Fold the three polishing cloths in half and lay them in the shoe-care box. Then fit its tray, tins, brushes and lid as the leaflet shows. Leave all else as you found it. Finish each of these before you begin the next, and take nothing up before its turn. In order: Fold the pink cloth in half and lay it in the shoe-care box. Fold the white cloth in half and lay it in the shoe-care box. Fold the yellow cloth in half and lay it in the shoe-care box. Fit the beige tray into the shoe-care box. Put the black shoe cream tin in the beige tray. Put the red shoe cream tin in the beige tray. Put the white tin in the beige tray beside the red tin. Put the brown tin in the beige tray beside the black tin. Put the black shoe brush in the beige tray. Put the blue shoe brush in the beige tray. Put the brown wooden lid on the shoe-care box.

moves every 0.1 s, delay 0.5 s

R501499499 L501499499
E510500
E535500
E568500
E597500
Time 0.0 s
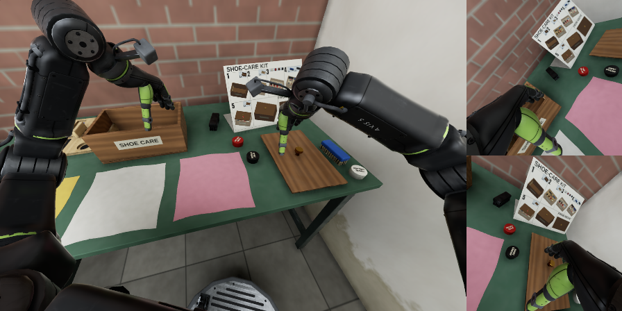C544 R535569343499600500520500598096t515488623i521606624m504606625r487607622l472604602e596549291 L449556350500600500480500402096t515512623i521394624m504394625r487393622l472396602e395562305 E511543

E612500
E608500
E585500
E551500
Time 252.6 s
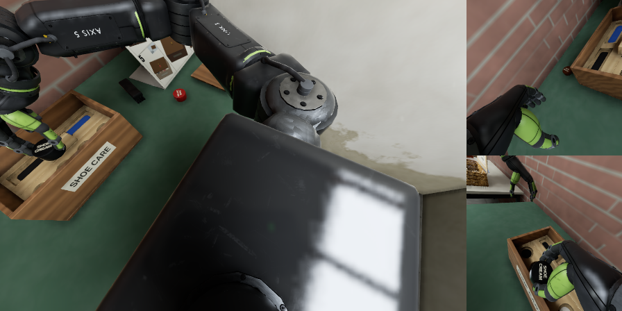C566 R388581290506594467401501486044t515516624i524575626m506576626r490543556l478542551e473546351 L327578232500600500562500421075t515498625i521408625m504408625r487408622l473408608e397543162 E437566

R495500493
hold
hold
hold
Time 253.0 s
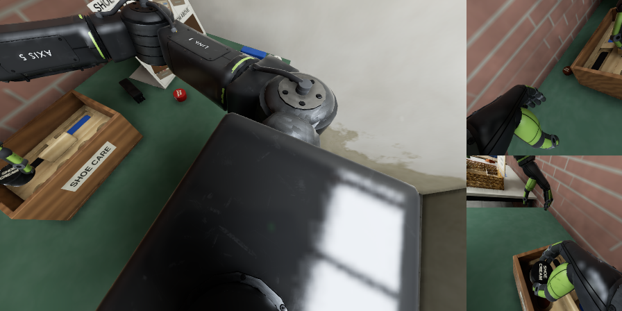C566 R375583276510594468404501472044t515516624i524575626m506576626r490543556l478542551e459548337 L328578232500600500562500421075t515498625i521408625m504408625r487408622l473408608e397543162 E437566

hold
hold
R502498501
R503498502
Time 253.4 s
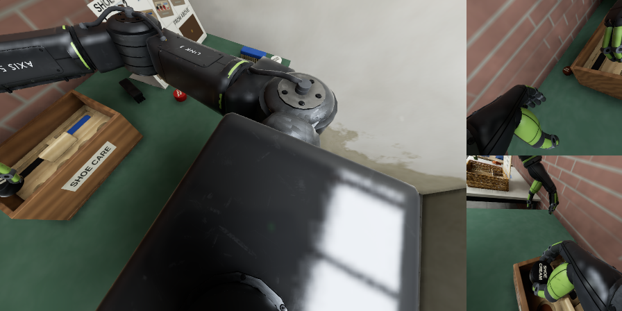C566 R371584272511594469405501469044t516516624i524575626m506576626r490543556l478542551e455549332 L328578232500600500562500421075t515498625i521408625m504408625r487408622l473408608e397543162 E437566

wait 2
R501499500
hold
E507498
E529492
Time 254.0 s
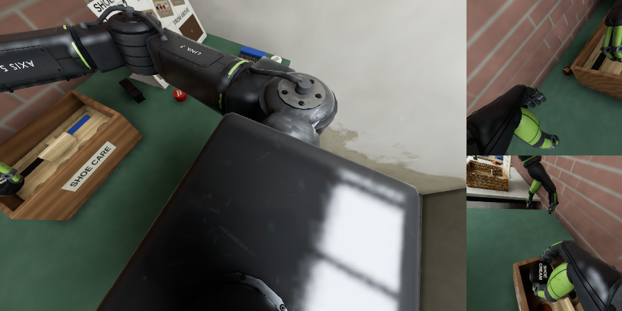C566 R371584272511594469405500469044t516516624i524575626m506576626r490543556l478542551e455549332 L328578232500600500562500421075t515498625i521408625m504408625r487408622l473408608e397543162 E437566

E560484
E594474
E622467
E639462
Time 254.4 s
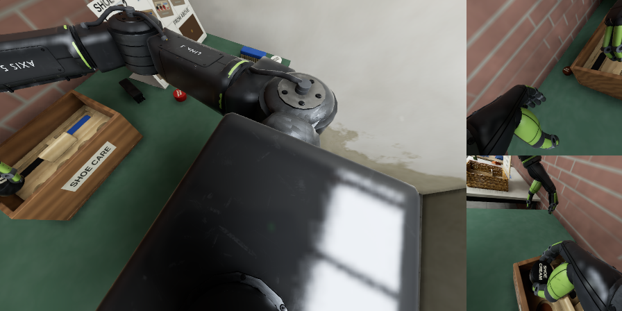C566 R371584272511594469405500469044t516516624i524575626m506576626r490543556l478542551e455549332 L328578232500600500562500421075t515498625i521408625m504408625r487408622l473408608e397543162 E437566

E644461
E636463
E616468
E584477
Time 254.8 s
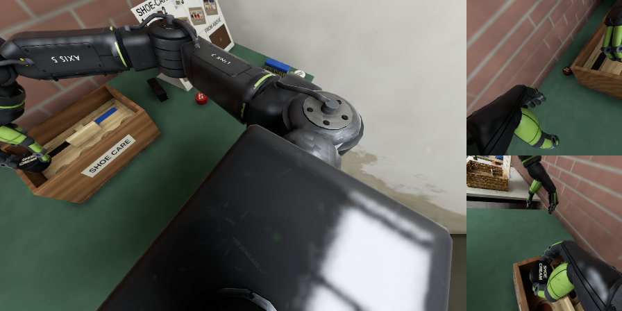C563 R381585297504594467401500489044t516516624i524575626m506576626r490543556l478542551e476550338 L330578266500600500544500410075t515498625i521408625m504408625r487408622l473408608e384543184 E449563

hold
hold
hold
hold
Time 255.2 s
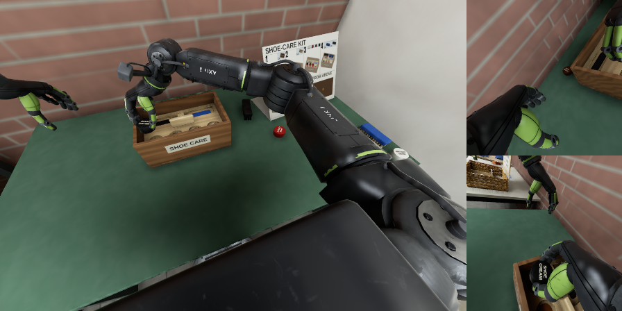C554 R437587350485594471412500547044t516516624i524575626m506576626r490543556l478542551e538552331 L378581354500600500486500401075t515498625i521408625m504408625r487408622l473408608e375546256 E483553

hold
hold
hold
R501504499t500518497i499491498m500490497
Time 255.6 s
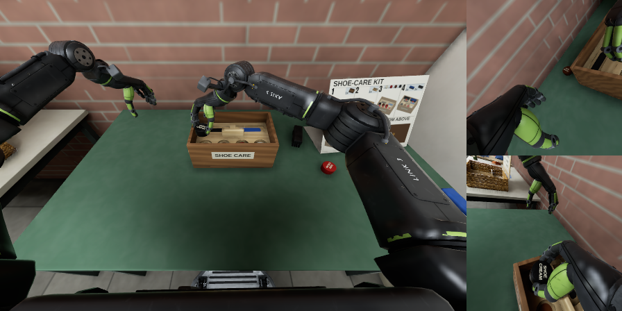C549 R473589362477594476429500570044t516516624i524575626m506576626r490543556l478542551e565554315 L417583382500600500458500409075t515498625i521408625m504408625r487408622l473408608e387547289 E499549

R502510499
R502517499
R502520499
R501522498501500499500
R501522498
R501516499
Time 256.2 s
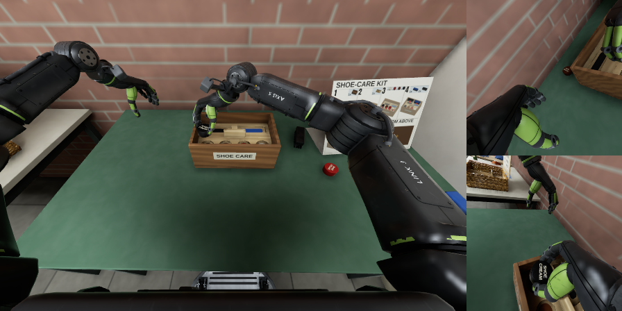C549 R474590362477594476429500571044t516516624i524575626m506576626r490543556l478542551e565554314 L418583383500600500458500409075t515498625i521408625m504408625r487408622l473408608e387547290 E500549

R502510499
hold
R501500499
hold
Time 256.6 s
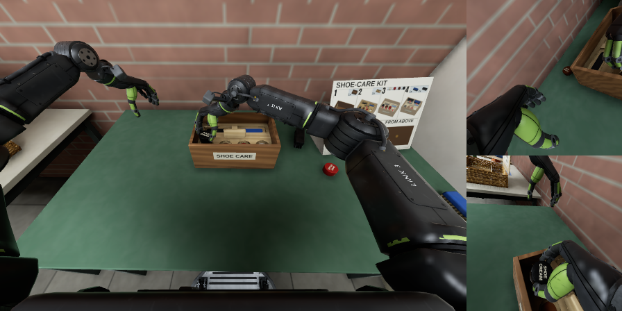C549 R474598362477595477429501571044t515516624i524574625m506576625r490543556l478542551e566559314 L418583383500600500458500409075t515498625i521408625m504408625r487408622l473408608e387547290 E500549

hold
R500499499
R500500499
R500502499
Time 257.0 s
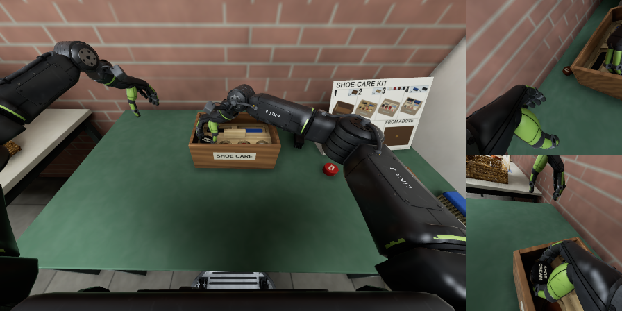C549 R474604362478595477429501571044t515516624i524574625m506576625r490543556l478542551e566561314 L418583383500600500458500409075t515498625i521408625m504408625r487408622l473408608e387547290 E500549

R501503498
R501503498
R501503499
hold
Rt502518497
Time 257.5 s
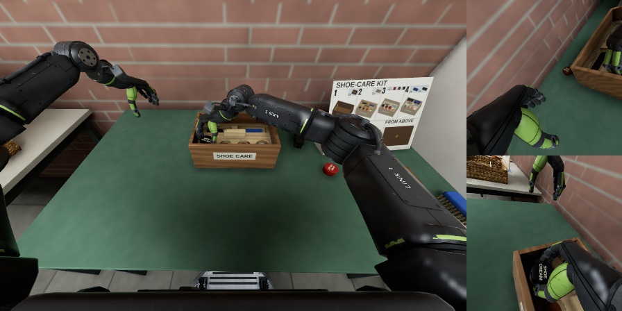C549 R474604362478595477429501571044t515516624i524574625m506576625r490543556l478542551e565562314 L418583383500600500458500409075t515498625i521408625m504408625r487408622l473408608e387547290 E500549

hold
hold
Rt501509499i499496499m500495499
Rt499500500i500499500m500500501
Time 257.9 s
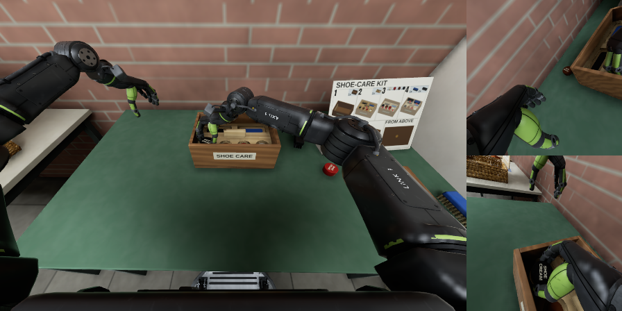C549 R474606362478595477429501571044t515516624i524574625m506576625r490543556l478542551e565563314 L418583383500600500458500409075t515498625i521408625m504408625r487408622l473408608e387547290 E500549

Rt499498500i500502500m500502500
Rt499496500i500504500m500504500
Rt500497500i500504500
Rt500498500i500504500r500499501l500500501
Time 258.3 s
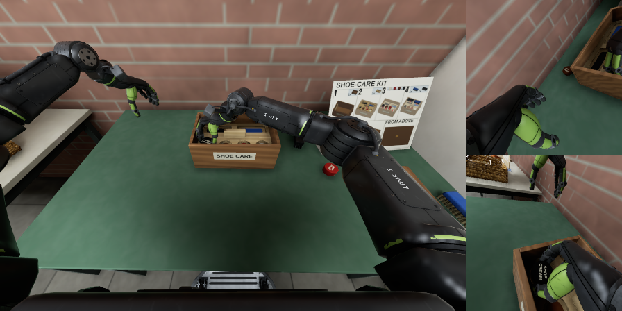C549 R474606362478595477429501571044t516516624i524574625m506576625r490543556l478542551e565563314 L418583383500600500458500409075t515498625i521408625m504408625r487408622l473408608e387547290 E500549

Rt500501500r500498504l500498504
Rt500501500l500499503
Rr500499507l501498505
Rl501500503
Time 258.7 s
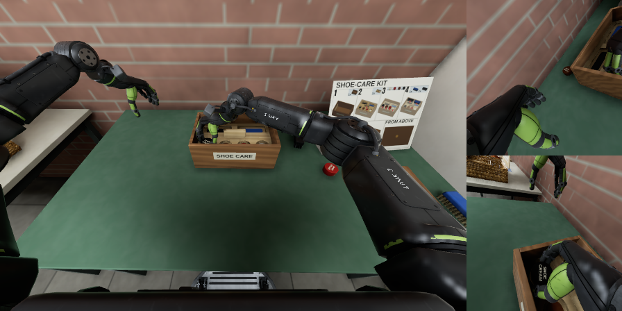C549 R474606362478595477429501571049t515513624i524576625m506578626r490543556l478542551e565563314 L418583383500600500458500409075t515498625i521408625m504408625r487408622l473408608e387547290 E500549

R501497499l500500503
R501495499r500500502l500500502
R501489499t500501500i500499500m500499500r500500502l501499503
R501483499e499488501
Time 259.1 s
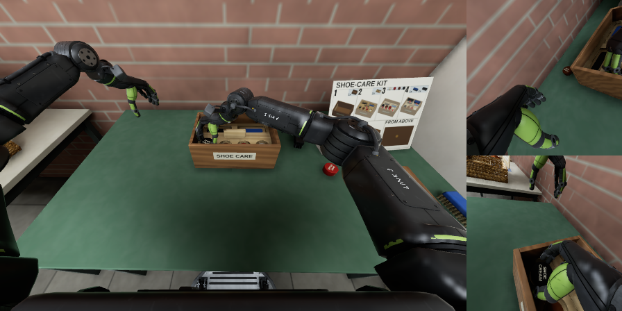C549 R474606362478595477429501571053t515512624i524580625m506580626r490541559l478540554e565563314 L418583383500600500458500409075t515498625i521408625m504408625r487408622l473408608e387547290 E500549

R505473500t500498500i500503500m500503500
R510461502
R519462500501504499500t500497500i500504500m500504500
R530474496502509497500t500498500r500499500
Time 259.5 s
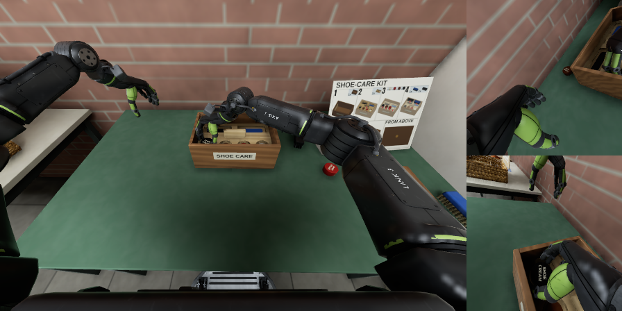C549 R474605362478595477429501571053t515512624i524580625m506580626r490541564l478540557e565562314 L418583383500600500458500409075t515498625i521408625m504408625r487408622l473408608e387547290 E500549

R539486493502513496500t500497500i500502500m500502500
R543493491502515495500t500498500
R544495489502516495500t500498500i500502500m500502500
R543496489502516495500
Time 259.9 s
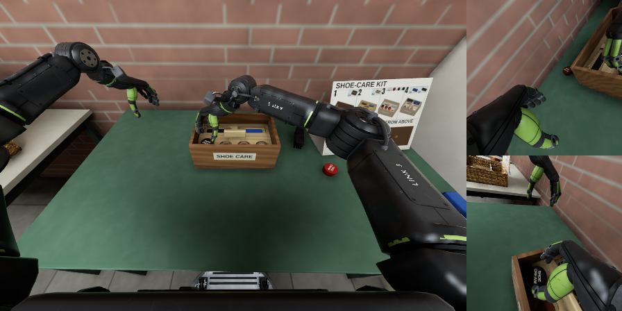C549 R476595363477595477429500571055t515512624i524582625m506582626r490541566l479539560e567556314 L418583383500600500458500409075t515498625i521408625m504408625r487408622l473408608e387548290 E500549

R543495490502517494500t500498500i500502500m500502500
R543495489502517494500
R544495489502516495500t500498500i500502500m500502500
R544496490502516495500
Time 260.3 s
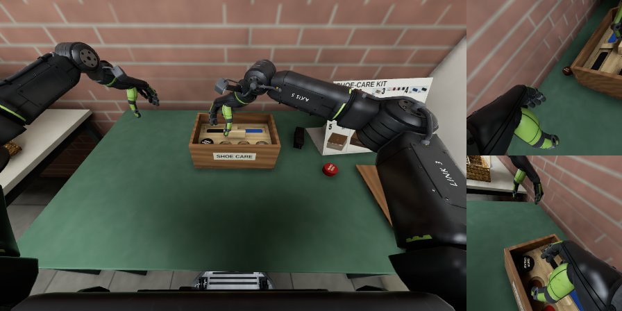C549 R491587361479597484443501582061t515509624i524584625m506585626r490540566l479539560e581549311 L418583383500600500458500409075t515498625i521408625m504408625r487408622l473408608e387548290 E500549

R544497490501516494500t500498500i500502500m500502500
R544497490501516494500
R545499490501516494500t500498500i500502500m500502500
R546501491501516494500
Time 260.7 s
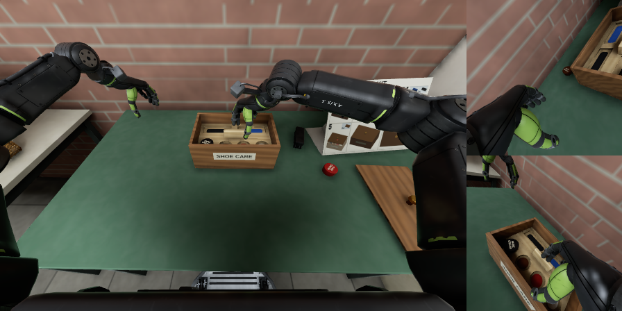C549 R509586357484598492466502594064t515507624i524586625m506586626r490540566l479539560e594544304 L418583383500600500458500409075t515498625i521408625m504408625r487408622l473408608e387548290 E500549

R547504492500516494500t500498500i500502500m500502500
R547506492499516494500e517499482
R548507492499516494500t500498500e517500481
R548508493499515495500m500501500e516503481
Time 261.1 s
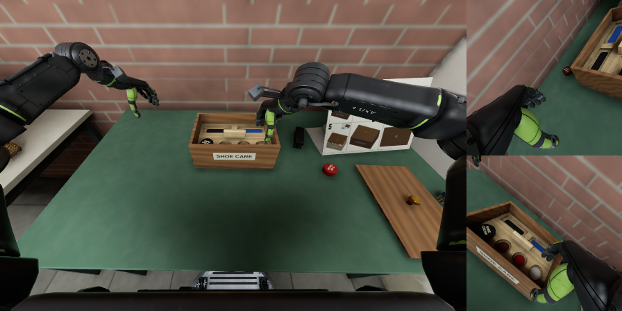C549 R528585353490599498489501599068t515505624i524588625m506588626r490540566l479539560e605542296 L418583383500600500458500409075t515498625i521408625m504408625r487408622l473408608e387548290 E500549

R549510493498515495500t500498500i500501500m500502500
R549510493498516494500
R549510493498516494500i500502500
R548510493498516494500t500499500
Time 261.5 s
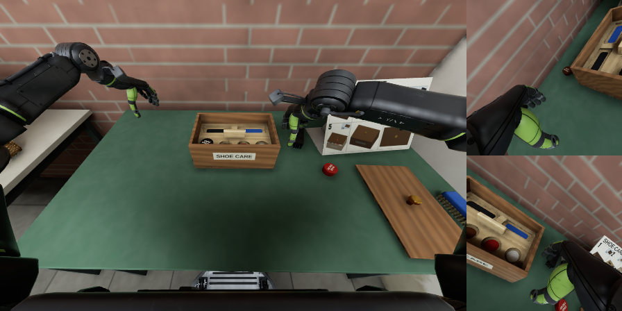C549 R548587350498600499514501599072t515504624i524590625m507590626r490540566l479539560e613542288 L418583383500600500458500409075t515498625i521408625m504408625r487408622l473408608e387548290 E500549

R546513494499514495500t500499500m500501500
R541519495499511496500t500499500
R534526497499507497500
R525532499500504498500
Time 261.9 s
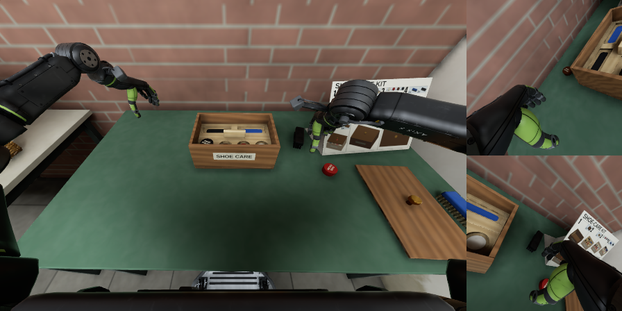C549 R569591347505600497536501593075t515502624i524591625m507592626r490540566l479539560e620544279 L418583383500600500458500409075t515498625i521408625m504408625r487408622l473408608e387548290 E500549

R517531500
R511523500
R506513499
R502504499
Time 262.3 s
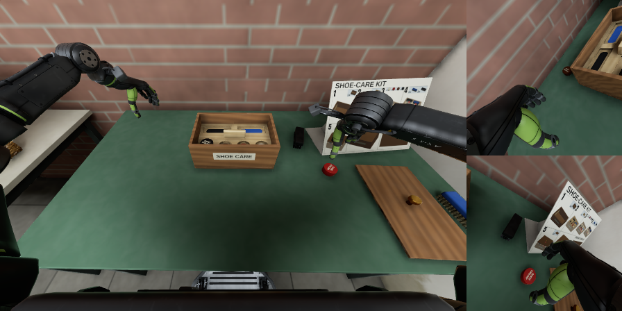C549 R589598344511599493555500584077t515501624i524593625m507593626r490540566l479539560e625547272 L418583383500600500458500409075t515498625i521408625m504408625r487408622l473408608e387548290 E500549

hold
hold
hold
hold
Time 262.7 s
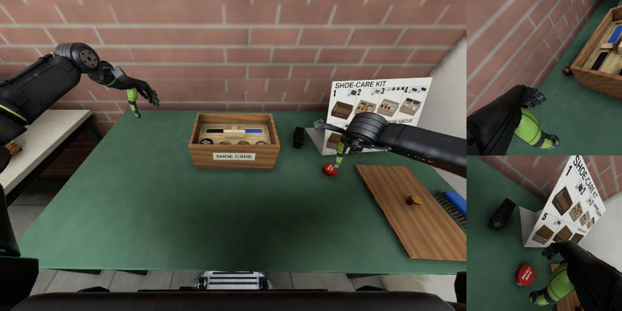C549 R598611344512599492558500582077t515500624i524593625m507593626r490540566l479539560e626551269 L418583383500600500458500409075t515498625i521408625m504408625r487408622l473408608e387548290 E500549

R498499500
hold
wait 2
R499504499
R499510499t500501500i500499500
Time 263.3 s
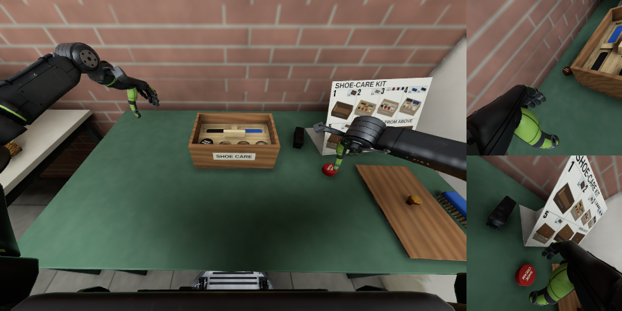C549 R598612344513599492558499582077t515500624i524593625m507593626r490540566l479539560e626552269 L418583383500600500458500409075t515498625i521408625m504408625r487408622l473408608e387548290 E500549

R498516500t500506501i499497501m500497500l500500499e499502505
R498520500t500503500i500497500l500501500e498502507
R497522500t500504500i500498500m500498500l500500499
R498521500i500498500m500497500l500500501
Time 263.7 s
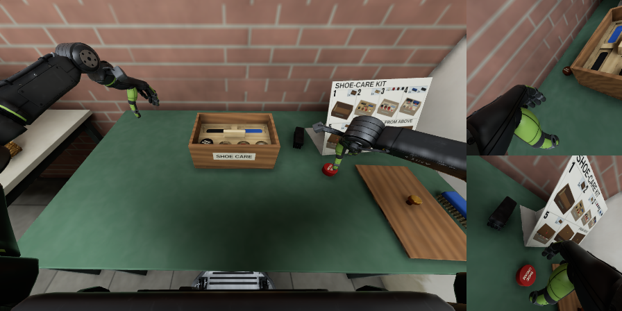C549 R598612344513599492558499582077t515500624i524593625m507593626r490540566l479539560e626552269 L418583383500600500458500409075t515498625i521408625m504408625r487408622l473408608e387548290 E500549

R499516500t500503500m500497500l500499500
R500510499t500499500i500501500m500500499
Rt500506500i500497500m500497500l500500499
Rt500499500i500499500m499500500l501500500
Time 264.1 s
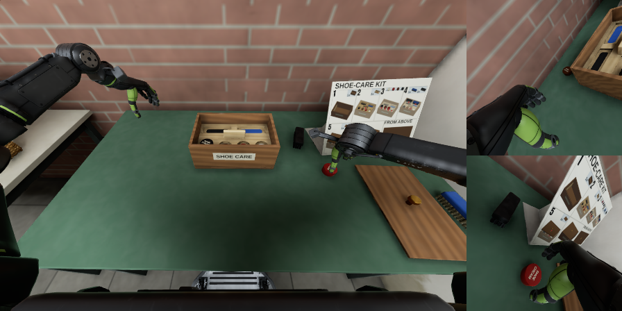C549 R597619345513599492558499582072t515504625i524590626m507591626r490540566l479539559e625553271 L418583383500600500458500409075t515498625i521408625m504408625r487408622l473408608e387548290 E500549

Rm500500501
Rt500503500i500497500m500495500
Rt500503500m500495500
Rm500495500
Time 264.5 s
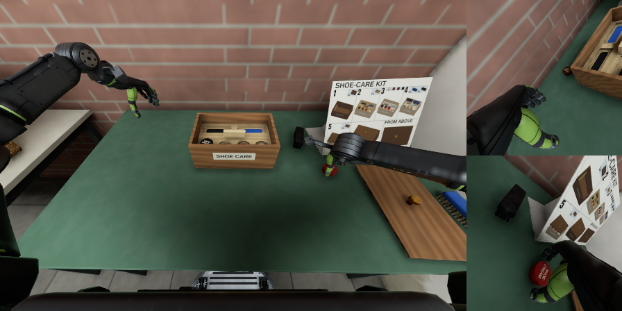C549 R597626345513599492558499582067t515506625i524589626m507588625r490540566l478539559e624555273 L418583383500600500458500409075t515498625i521408625m504408625r487408622l473408608e387548290 E500549

Rt500503500i500497500m500495500
Rt500503500i500496500m500495500
Rt500503500m500495500
Rt500504500i500496500m500494500
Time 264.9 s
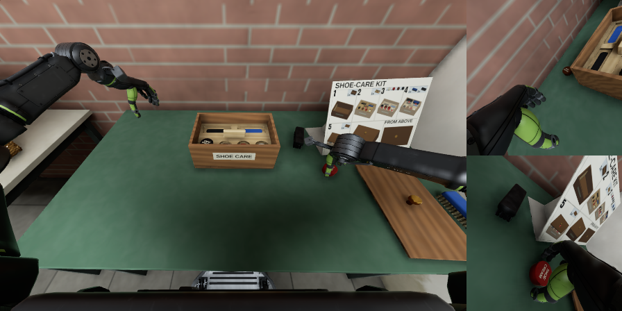C549 R597626345513599492558499582062t515508625i524586626m506585626r490540566l479539559e624555273 L418583383500600500458500409075t515498625i521408625m504408625r487408622l473408608e387548290 E500549

Ri500495500m500500499
Rt500504500i500495500m500501500
Rt500499500i500494500
Ri500494500
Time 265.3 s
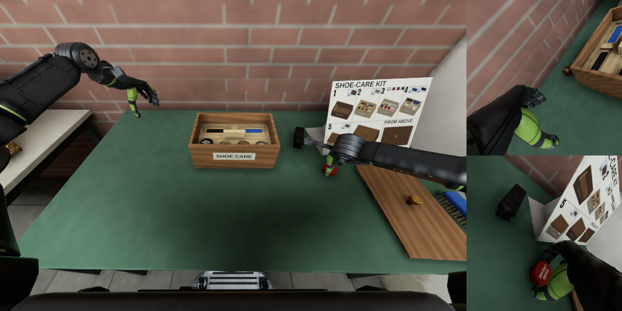C549 R597626345513599492558499582054t515512625i524582626m506579626r490540566l479539559e624555273 L418583383500600500458500409075t515498625i521408625m504408625r487408622l473408608e387548290 E500549

Rt500501500i500498500m500499500
Rt500508499i500497499m500496499
Rt501516498i499494498m500493498r500500497l500500498
Rt501519497i499491498m500492498l501500497
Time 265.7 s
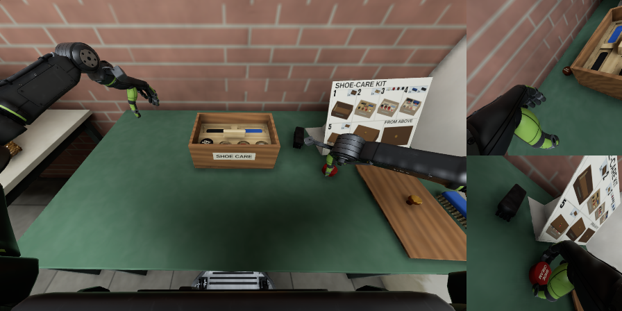C549 R597626345513599492558499582048t515515625i524576626m506578625r490540566l479539559e624555273 L418583383500600500458500409075t515498625i521408625m504408625r487408622l473408608e387548290 E500549

R499493499r500500497
R498483499t501518497i499490498m500491498r500500497l501501497
R497470500r500500497
R495459500l500500498
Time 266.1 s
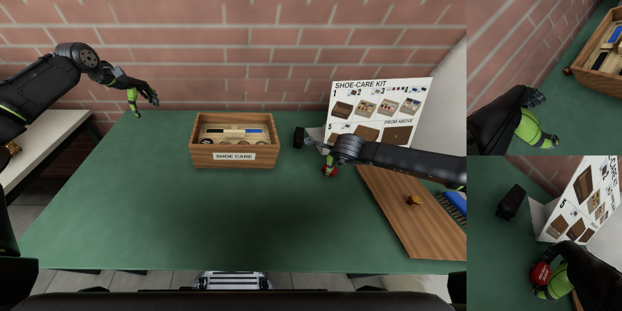C549 R597626345513599492558499582045t515515625i524574626m506577625r490540566l479539559e624555273 L418583383500600500458500409075t515498625i521408625m504408625r487408622l473408608e387548290 E500549

R487457501r500501497l500500498
R477462503500502500500
R467468505500503500500
R462471506500504500500r500501498l500501498
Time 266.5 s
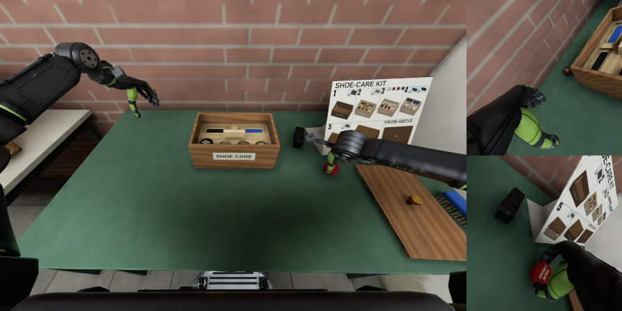C549 R596622345513599492558499582043t515517624i524573625m506576625r490540562l479539556e625554272 L418583383500600500458500409075t515498625i521408625m504408625r487408622l473408608e387548290 E500549

R460472506500504500500e476484532
R460473506500504500500
R460475506500504500500r500501499l500501499
R460478507500504500500
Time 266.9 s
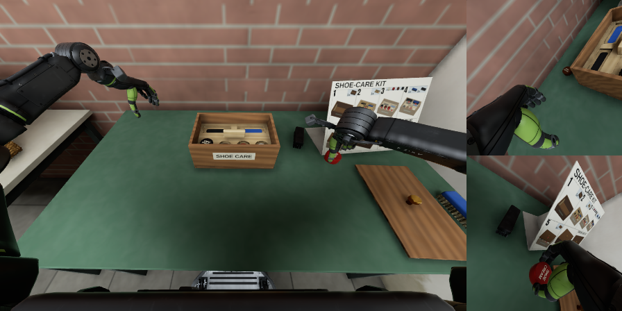C549 R589605346512599492559499581043t515516624i524573625m506576625r490540559l479540553e623550274 L418583383500600500458500409075t515498625i521408625m504408625r487408622l473408608e387548290 E500549

R458481508500504500500e463478528
R457486508500504500500r499501499l500501500e458469525
R456490508500505500500e454468522
R455495508500505500500e451473520
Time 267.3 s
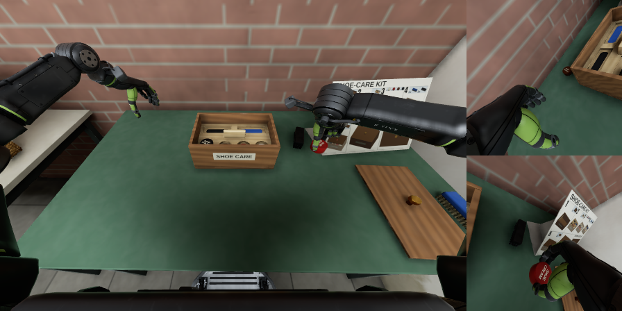C549 R572594349511599492564499577043t515516624i524573625m506576625r490541557l478541552e614544287 L418583383500600500458500409075t515498625i521408625m504408625r487408622l473408608e387548290 E500549

R454497509500505500500e450481518
R454498509500504500500e451492517
R454500509500504500500e450496514
R455501509501505500500e448496511
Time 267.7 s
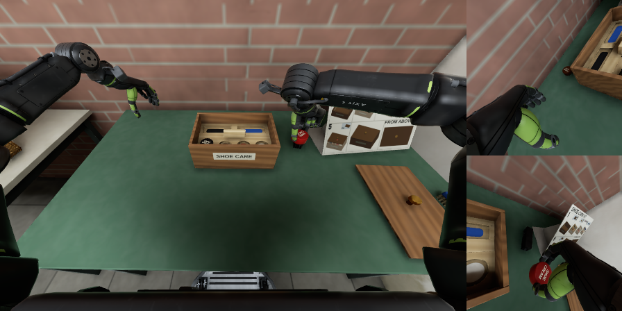C549 R554587353511599491568499573043t515516624i524573625m506576625r490542556l478542551e599534299 L418583383500600500458500409075t515498625i521408625m504408625r487408622l473408608e387548290 E500549

R457502508501504500500e451501508
R461505506501504501500
R469508505500503501500
R479506504
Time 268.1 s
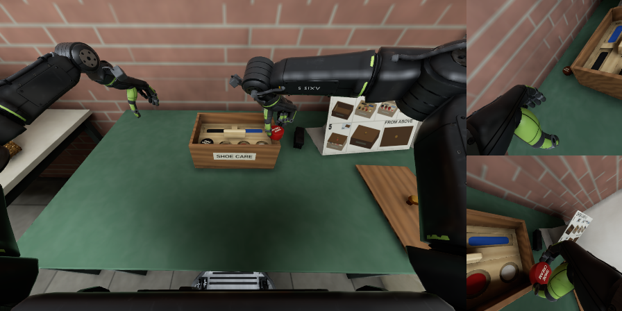C549 R533586357511599489573500568043t515516624i524573625m506576625r490543556l478542551e578526307 L418583383500600500458500409075t515498625i521408625m504408625r487408622l473408608e387548290 E500549

R488504501501501500500
hold
hold
hold
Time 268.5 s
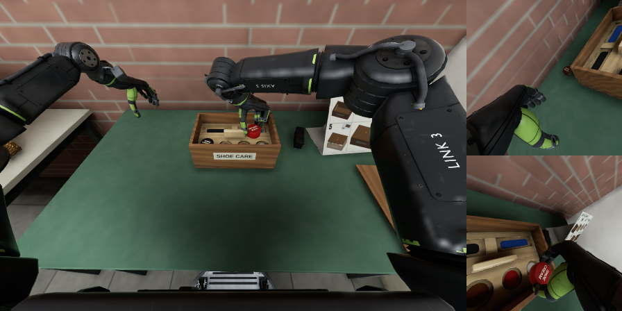C549 R515588361510599489578499563043t515516624i524573625m506576625r490543556l478542551e558526310 L418583383500600500458500409075t515498625i521408625m504408625r487408622l473408608e387548290 E500549

R501498499
hold
hold
R502499499
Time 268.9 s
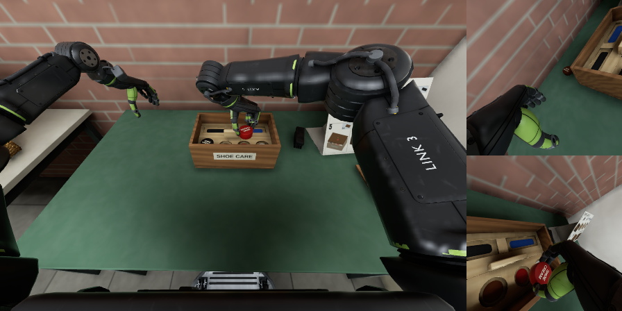C549 R510590362510599489579499562043t515516624i524573625m506576625r490543556l478542551e550529311 L418583383500600500458500409075t515498625i521408625m504408625r487408622l473408608e387548290 E500549

hold
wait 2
R501503500500500501500
R501509501500500502500
R500516501500500502500
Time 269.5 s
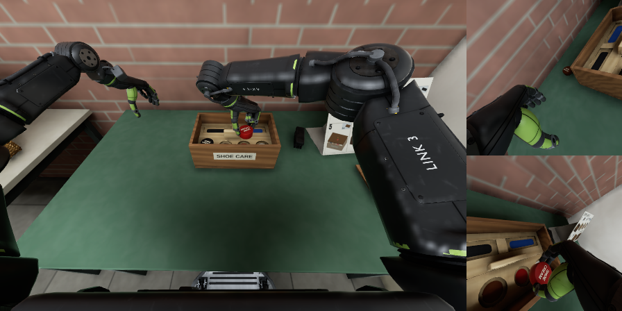C549 R511590362510599489579499562043t515516624i524573625m506576625r490543556l478542551e550529311 L418583383500600500458500409075t515498625i521408625m504408625r487408622l473408608e387548290 E500549

R500520501501500502500
R500522501
R501521500500500501500
R501515499
R501509498
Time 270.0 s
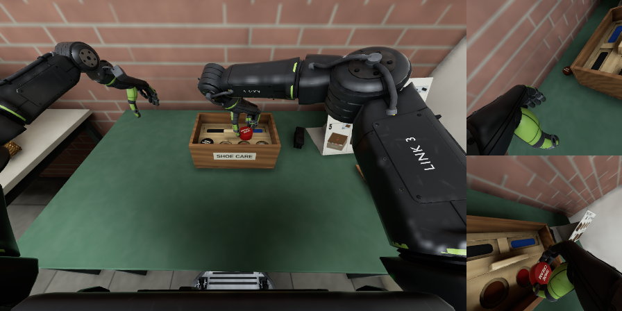C549 R511593363508599489579500562043t515516624i524573625m506576625r490543556l478542551e551530312 L418583383500600500458500409075t515498625i521408625m504408625r487408622l473408608e387548290 E500549

R501504498
hold
hold
hold
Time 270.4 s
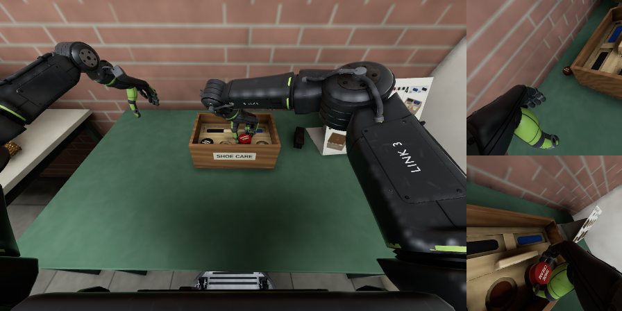C549 R510602363507599490579501562043t515516624i524573625m506576625r490543556l478542551e551535313 L418583383500600500458500409075t515498625i521408625m504408625r487408622l473408608e387548290 E500549

R501499499t502518497r500501500
R500500499
R500502499
R500504499
R501504499
R501504499
